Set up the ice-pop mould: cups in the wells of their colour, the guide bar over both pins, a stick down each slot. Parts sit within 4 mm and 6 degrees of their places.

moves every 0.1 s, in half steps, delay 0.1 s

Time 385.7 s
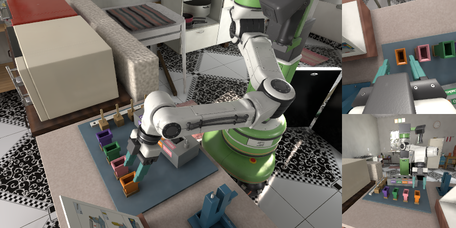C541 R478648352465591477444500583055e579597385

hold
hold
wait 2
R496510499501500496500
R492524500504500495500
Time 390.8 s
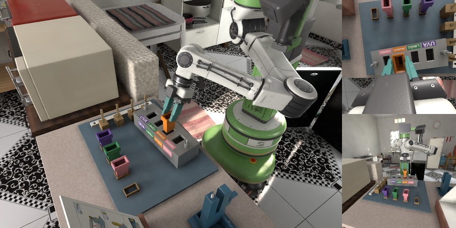C541 R504639406471592474436502576033e595598387

R500552500e509530507
R499552502500500500513
R499540502
R500524500
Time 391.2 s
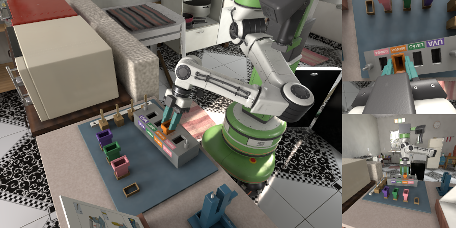C541 R504649406472592473435502576033e596604388

R500510500
hold
hold
hold
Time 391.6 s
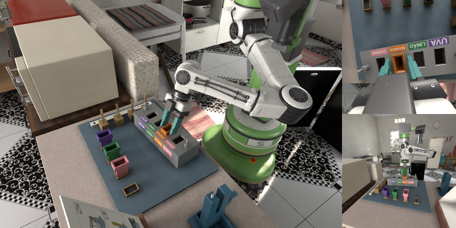C541 R504654406472592473435502576046e596606389

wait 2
R500494500
R500488500
R500478500
R497470497499500502508
R479464479499504502500
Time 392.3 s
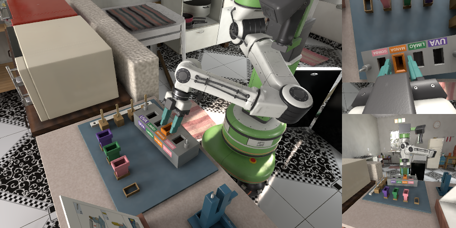C541 R504652406472592473435502576046e596605389

R458464457499506502500
R440476439499506502500e467480491
R432492431499506502500e461484491
R429502428499506502500
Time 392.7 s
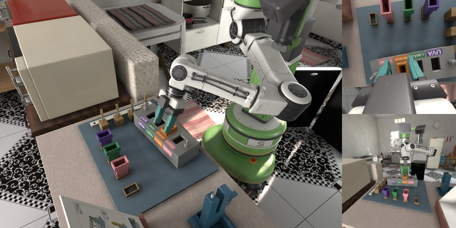C541 R498645400470592474437502578050e592601387

R427508427499506502500
R427510427499506504500
R428514430499506504500e452504499
R434514433499506504500
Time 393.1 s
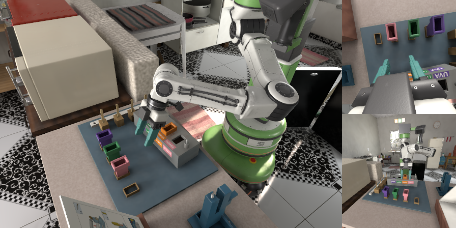C541 R481646383467591476441501581054e582601386

R442514440499506502500
R457512454499504502500
R473508471
R487504488
